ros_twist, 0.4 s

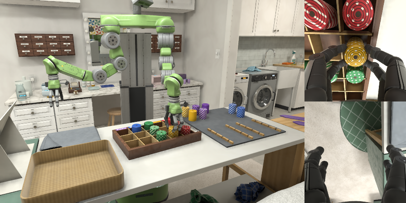R 178 -557 176, 0 0 -100, 100 1 0, 126, tips 18 -74 147, 18 74 147, -18 74 147, -18 -74 147. L 575 122 90, 0 0 -100, 96 26 0, 35, tips 19 26 145, 18 -25 146, -18 -25 146, -18 26 146. Base. Camera 1569 -197 535, -94 19 -27, 20 98 -1

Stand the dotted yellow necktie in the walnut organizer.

right_twist: {linear: {x: 0.000, y: 0.000, z: 0.000}, angular: {x: 0.00, y: 0.00, z: 0.00}}
right_gripper: {position: 0.126}
right_thumb: {thumb_x: 0.000, thumb_y: 0.000, thumb_z: 0.000}
right_index: {index_x: 0.000, index_y: 0.000, index_z: 0.000}
right_middle: {middle_x: 0.000, middle_y: 0.000, middle_z: 0.000}
right_ring: {ring_x: 0.000, ring_y: 0.000, ring_z: 0.000}
left_twist: {linear: {x: 0.001, y: 0.000, z: -0.027}, angular: {x: 0.00, y: 0.00, z: 0.00}}
left_gripper: {position: 0.020}
left_thumb: {thumb_x: 0.000, thumb_y: 0.000, thumb_z: 0.000}
left_index: {index_x: 0.000, index_y: 0.000, index_z: 0.000}
left_middle: {middle_x: 0.000, middle_y: 0.000, middle_z: 0.000}
left_ring: {ring_x: 0.000, ring_y: 0.000, ring_z: 0.000}
cmd_vel: {linear: {x: 0.000, y: 0.000}, angular: {z: 0.000}}
